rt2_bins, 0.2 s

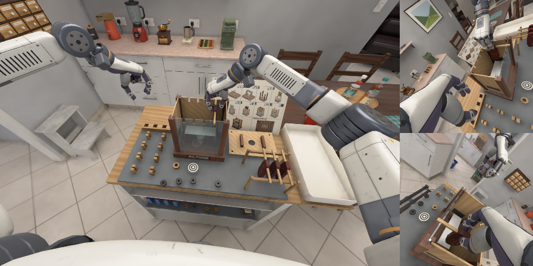R 606 -4 294, -1 0 -100, 1 100 0, 11, tips 15 33 124, 24 59 125, 7 59 125, -10 42 56, -22 42 50. L 569 277 368, 0 0 -100, -77 64 0, 39, tips 15 -20 124, 23 -73 126, 6 -73 125, -10 -40 66, -22 -39 59. Base. Head 6 50. Camera 127 8 691, 64 7 -76, 11 -99 0

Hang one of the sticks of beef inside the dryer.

0 128 128 125 128 128 128 255 128 128 128 128 128 128 128 128 128 128 128 128 128 128 128 128 128 128 128 128 128 153 128 128 128 128 128 128 128 128 128 128 128 128 128 128 128 128 128 128 128 128
